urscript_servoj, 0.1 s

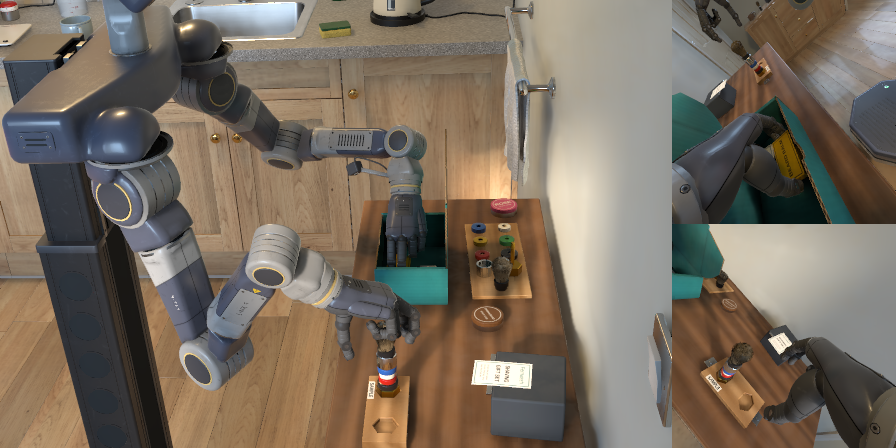R joints 21 23 11 119 32 -108 -34, 438 -285 174, 13 5 -99, 93 34 14, 76, tips 15 1 124, 24 92 126, 6 93 125, -10 40 66, -22 39 59. L joints 54 46 -75 87 79 -83 -66, 440 151 38, -1 0 -100, -1 100 0, 71, tips 16 -4 125, 23 -90 126, 6 -90 125, -10 -43 56, -22 -42 51. Torso joints 600. Base. Camera 556 -1392 1000, -13 86 -49, 99 11 -7
servoj([0.3740, 0.3950, 0.1980, 2.0825, 0.5629, -1.8869, -0.5856]) # right
rq_move(53) # right
set_thumb([0.015, 0.001, 0.124]) # right
set_index([0.024, 0.092, 0.126]) # right
set_middle([0.006, 0.093, 0.125]) # right
set_ring([-0.010, 0.040, 0.066]) # right
set_little([-0.022, 0.039, 0.059]) # right
servoj([0.9511, 0.8004, -1.3148, 1.5194, 1.3705, -1.4487, -1.1472]) # left
rq_move(67) # left
set_thumb([0.016, -0.004, 0.125]) # left
set_index([0.023, -0.090, 0.126]) # left
set_middle([0.006, -0.090, 0.125]) # left
set_ring([-0.010, -0.043, 0.056]) # left
set_little([-0.022, -0.042, 0.051]) # left
set_torso([0.600])
set_base([0.000, 0.000, 0.0000])

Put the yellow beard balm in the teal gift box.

set_index([0.024, 0.091, 0.126]) # right
set_little([-0.021, 0.039, 0.059]) # right
servoj([0.9559, 0.7762, -1.3292, 1.4954, 1.3513, -1.4281, -1.1834]) # left
rq_move(106) # left
set_thumb([0.016, -0.013, 0.125]) # left
set_index([0.023, -0.086, 0.126]) # left
set_middle([0.006, -0.086, 0.125]) # left
set_ring([-0.010, -0.042, 0.056]) # left
set_little([-0.021, -0.041, 0.052]) # left
set_base([0.000, 0.000, 0.0002])
